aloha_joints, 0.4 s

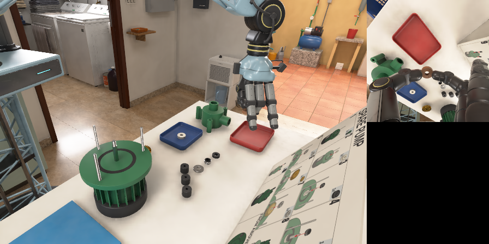R joints -12 56 16 64 -19 63 90, 872 275 134, 2 -7 -100, 50 -86 7, 20, tips 0 -25 158, 30 111 168, 0 19 160, -30 105 172. Torso joints 565. Base. Camera 896 -412 467, -29 81 -51, 94 35 3
[-0.212, 0.976, 0.274, 1.118, -0.340, 1.094, 1.571, 0.13, 0.000, -0.025, 0.158, 0.030, 0.111, 0.168, 0.000, 0.019, 0.160, -0.030, 0.105, 0.172, 0.565, 0.000, 0.000, 0.000]

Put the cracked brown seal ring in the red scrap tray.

[-0.290, 1.143, 0.238, 0.904, -0.337, 1.124, 1.629, 0.03, 0.000, -0.022, 0.156, 0.030, 0.112, 0.168, 0.000, 0.015, 0.158, -0.030, 0.111, 0.167, 0.565, 0.000, 0.000, 0.000]
